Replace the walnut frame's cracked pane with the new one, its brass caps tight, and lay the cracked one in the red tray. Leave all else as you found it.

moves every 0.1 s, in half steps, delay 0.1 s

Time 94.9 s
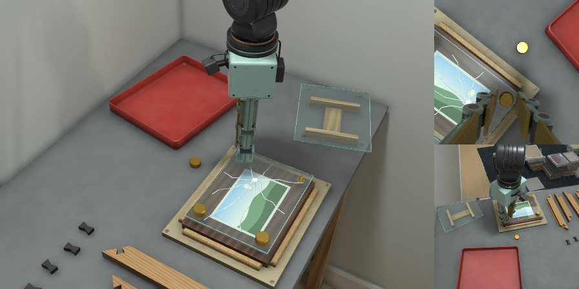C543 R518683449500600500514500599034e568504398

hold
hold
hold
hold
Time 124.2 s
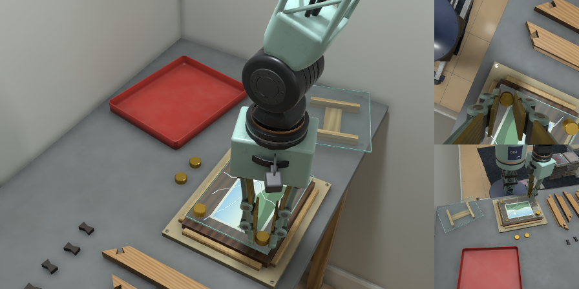C543 R525683394500600500400500507024e563489369

R500500500500418500500
R500500500500418500500
R500500500500418500500
R500500500500418500500
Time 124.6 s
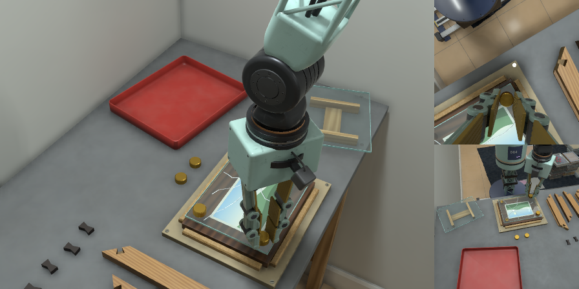C543 R525683393500600500415500448024e563489369

R500500500498418500500
R500500500498418500500
R500500500500418500500
R500500500500418502500
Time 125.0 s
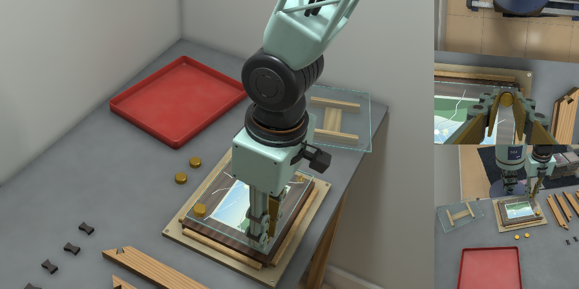C543 R525683394501600500460500408024e563489369

R500500500500418500500
R500500500500418498500
R500500500500418500500
R500500500500418502500
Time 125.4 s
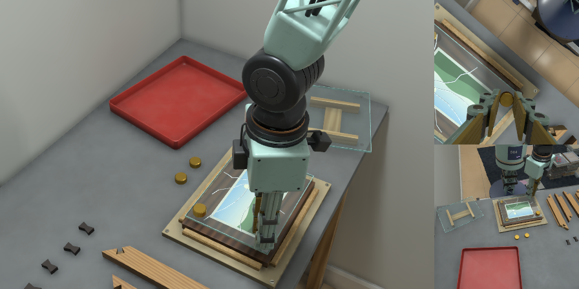C543 R525683393501600500513500401024e562489369

R500500500500418502500
R500500500500418498500
R500500502500418498500
R500500500500418500500
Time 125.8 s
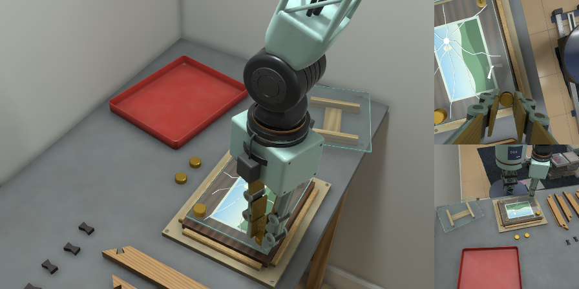C543 R525683393500600500573500432024e562489369

R500500500500418500500
R500500500500418500500
R500500500500418500500
R500500500500418500500
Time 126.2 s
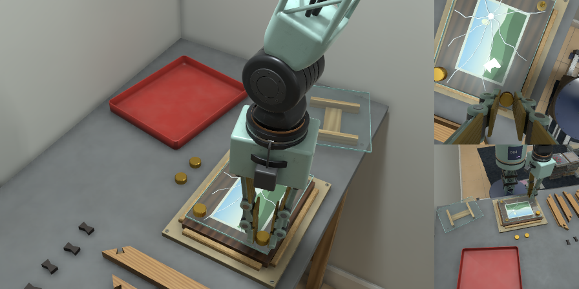C543 R525683393500600500599500487024e563489369

R500500500500418500500
R500500500500424500510
R500500502500452500509
hold
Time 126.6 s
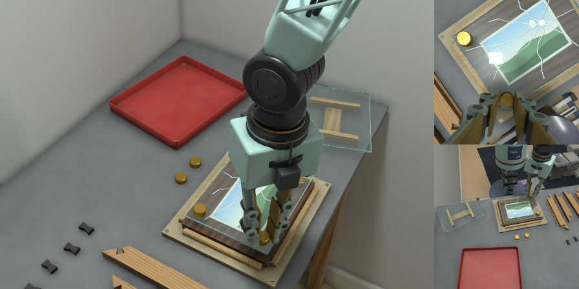C543 R525683393500600500592500538024e563489369

R500500500
hold
hold
hold
R500500500500534500500
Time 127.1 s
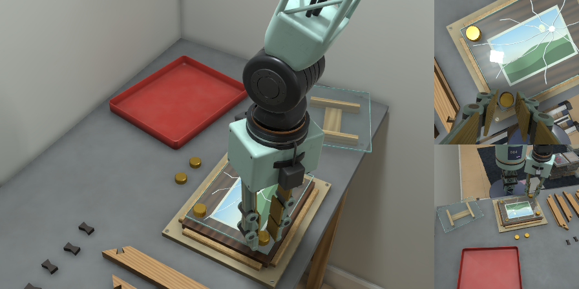C543 R525683394500600500589500545034e563489369

R500500500500568500500
R500500500500582500500
R500500500500582500500
R500500500500582500500
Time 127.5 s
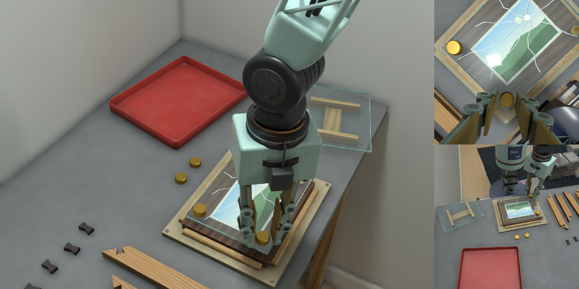C543 R525683394500600500600500499034e563489369

R500500500500582500500
R500500500500582500500
R500500500500582500500
R500500500500582500500
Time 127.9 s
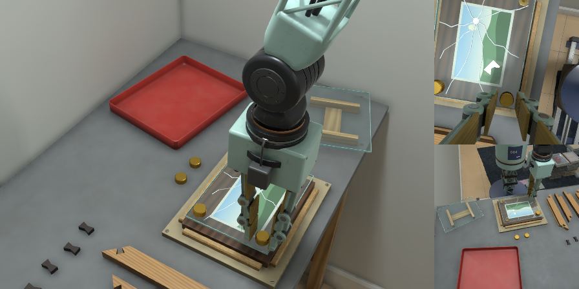C543 R525683394500600500585500448034e563489369

R500500500500582500500
R500500500500582500500
R500500500500582500500
R500500500500582500500
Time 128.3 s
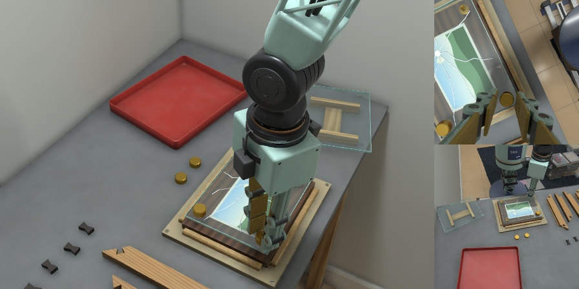C543 R525683394500600500532500405034e563489369

R500500500500582500500
R500500500500582500500
R500500500500582500500
R500500500500582500500
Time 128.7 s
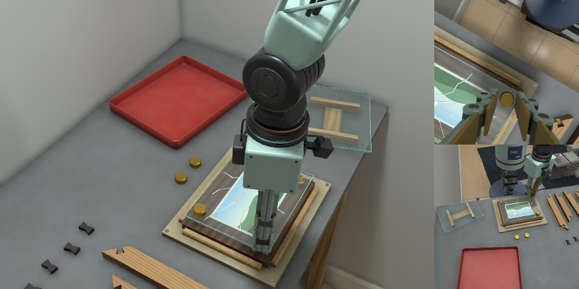C543 R525683394500600500471500404034e563489369

R500500500500582500500
R500500500500582500500
R500500500500580500500
R500500500500582500500
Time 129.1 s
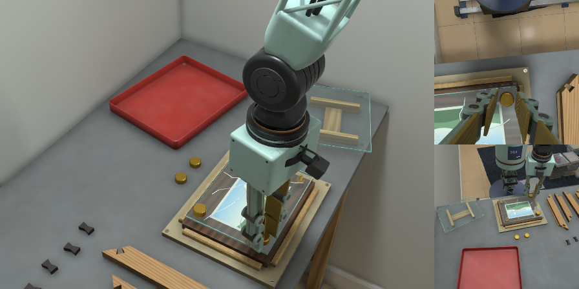C543 R525683394500600500426500433034e563489369

R500500500500582500500
R500500500500582500500
R500500500500582500500
R500500500500580500500
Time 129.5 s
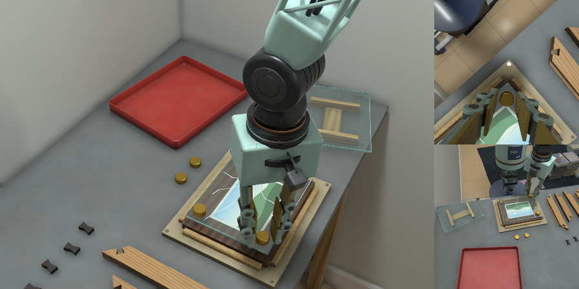C543 R525683394500600500401500488034e563489369

R500500500500582500500
R500500500500582500500
R500500500500582500500
R500500500500582500500
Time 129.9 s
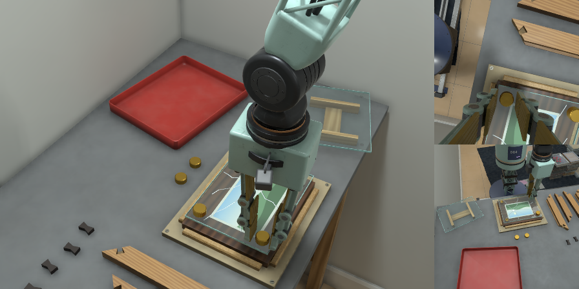C543 R525683394500600500416500554034e563489369

R500500500500582500500
R500500500500582500500
R500500500500580500500
R500500500500580500500
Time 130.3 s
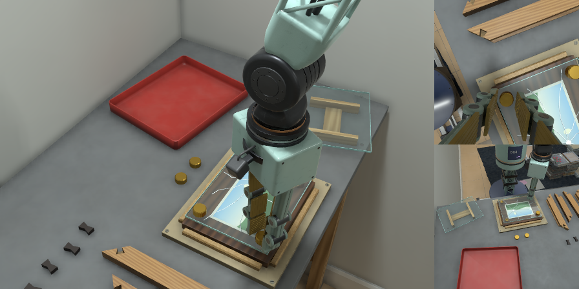C543 R525683394500600500462500593034e563489369

R500500500500576500466
R500500500500548500500
R500500500500518500500
hold
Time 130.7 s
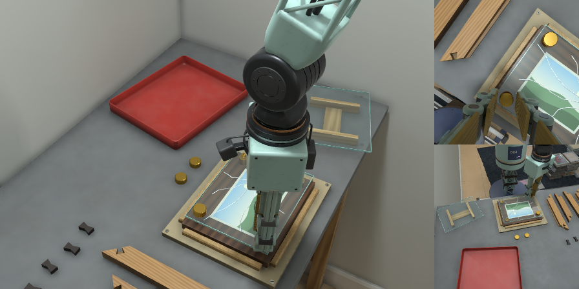C543 R525683394500600500505500600033e563489369

hold
hold
hold
hold
R498500500500466500500
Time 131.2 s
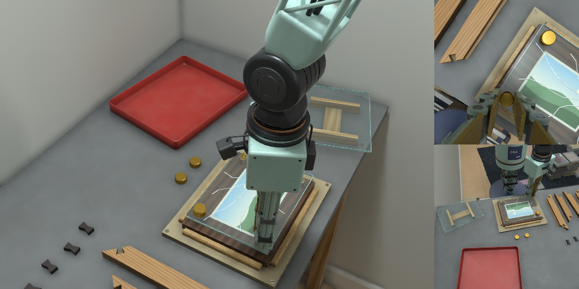C543 R525683394500600500506500600024e563489369

R498500500500430500500
R498500500500418500500
R500500500500418500500
R500500500500418500500
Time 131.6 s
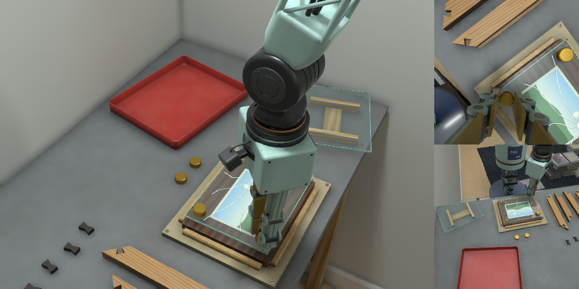C543 R525683394500600500459500591024e563489369

R500500500500418500500
R500500500500418500500
R500500500500418500500
R500500500500418500500
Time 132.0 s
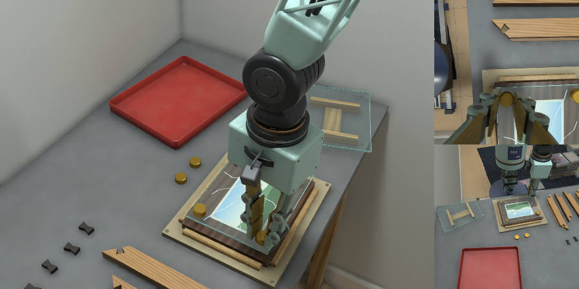C543 R525683394500600500418500557024e563489369

R500500500500418500500
R500500500500418500500
R500500500500418500500
R500500500500418500500
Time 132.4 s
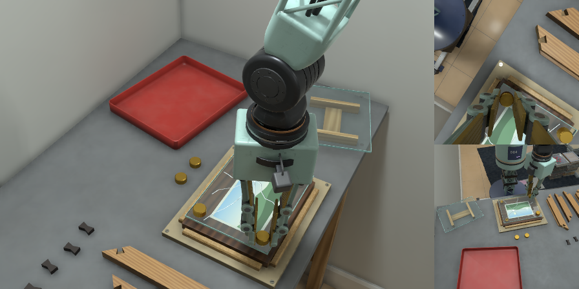C543 R525683394500600500400500492024e563489369

R500500500500418500500
R500500500500418500500
R500500500500418500500
R500500500500418500500
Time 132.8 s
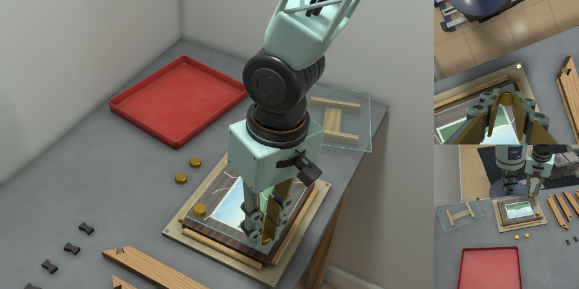C543 R525683394500600500423500436024e563489369

R500500500500418500500
R500500500500418500500
R500500500500418500500
R500500500500418500500
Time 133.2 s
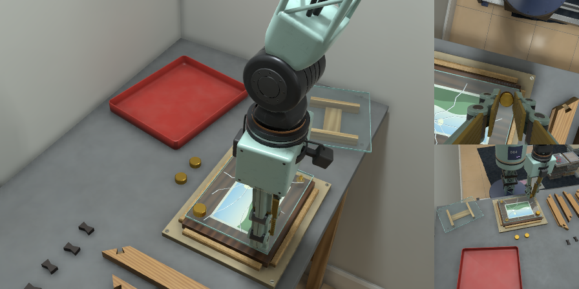C543 R525683394500600500475500403024e563489369

R500500500500418500500
R500500500500418500500
R500500500500418498500
R500500500500418498500
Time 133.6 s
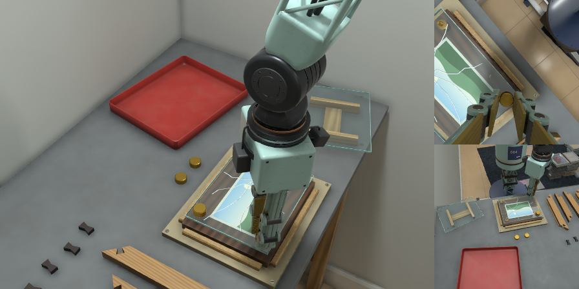C543 R525683394500600500528500404024e563489369

R500500500500418500500
R500500500498418502500
R500500500498418500500
R500500500500418498500
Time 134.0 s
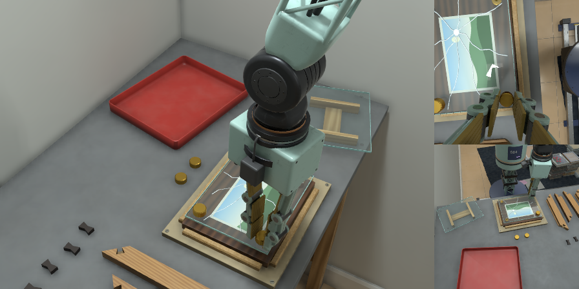C543 R525683394500600499583500444024e563489369

R500500500502418498500
R500500500500418500500
R500500500498418500500
R500500500498420500500
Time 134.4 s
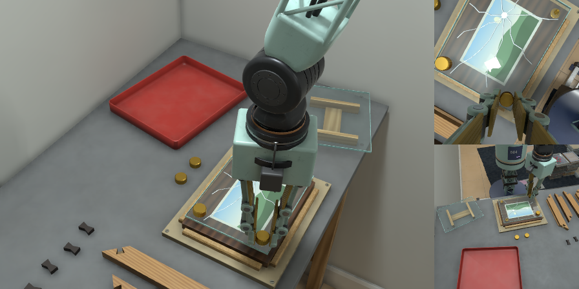C543 R525683393500600500600500503024e563489369

R500500500500424500510
R500500500500452500509
R500500500500484500500
hold
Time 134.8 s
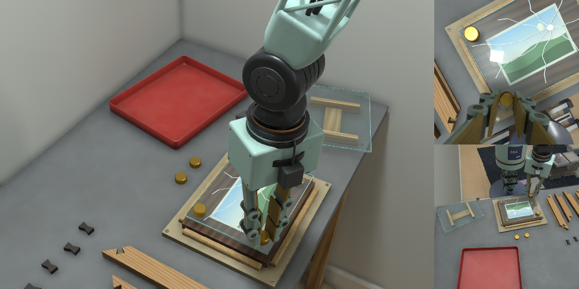C543 R525683393500600500590500545024e563489369

hold
hold
R500500500500500500500
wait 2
R500500500500534500500
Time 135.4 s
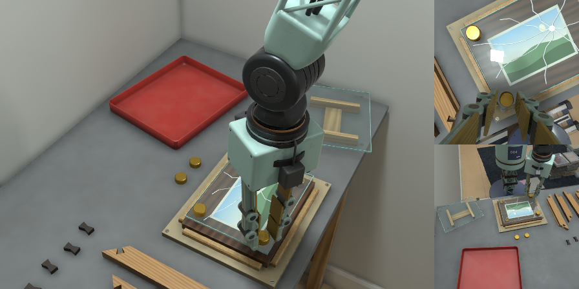C543 R525683393500600500589500545034e563489369

R500500500500568500500
R500500500500582500500
R500500500500582500500
R500500500500582500500
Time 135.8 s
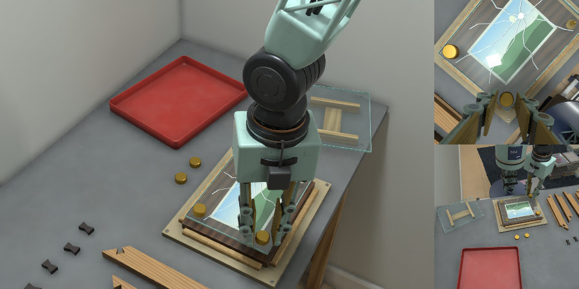C543 R525683393500600500600500499034e563489369

R500500500500582500500
R500500500500582500500
R500500500500582498500
R500500500500582498500
